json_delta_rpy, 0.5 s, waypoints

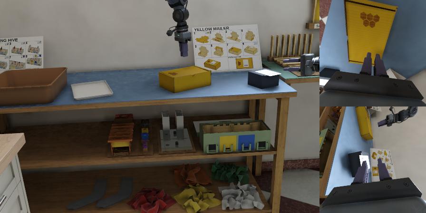R 30 -291 997, 93 33 -13, 14 -1 99, 30. L 460 11 1032, -1 -7 -100, 100 -6 -1, 12. Base. Camera -1012 1045 1392, 81 -47 -34, -52 -85 -5

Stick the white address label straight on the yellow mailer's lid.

{"right": {"position": {"x": 19.6, "y": -4.2, "z": -47.0}, "rotation": {"roll": -0.1, "pitch": 0.0, "yaw": 0.1}}, "left": {"position": {"x": -0.5, "y": 0.0, "z": 0.0}}, "base": {"forward": -0.6, "left": -0.1, "turn_left": 0.1}}
